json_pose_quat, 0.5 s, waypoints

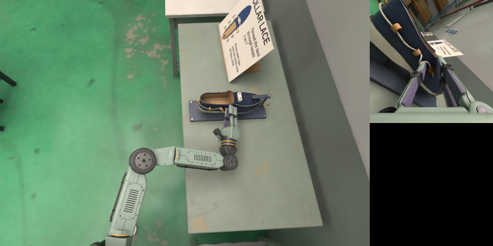R 977 82 122, 81 58 0, 33 -46 82, 24. Base. Camera 532 -35 1024, 27 24 -93, 67 -74 0
{"arm": {"position": [0.977, 0.082, 0.122], "rotation": [0.122, 0.496, 0.503, 0.697], "gripper": 0.024}, "base": [0.000, 0.000, 0.000]}

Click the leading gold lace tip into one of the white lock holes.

{"arm": {"position": [0.980, 0.077, 0.117], "rotation": [-0.008, 0.582, 0.406, 0.705], "gripper": 0.028}}
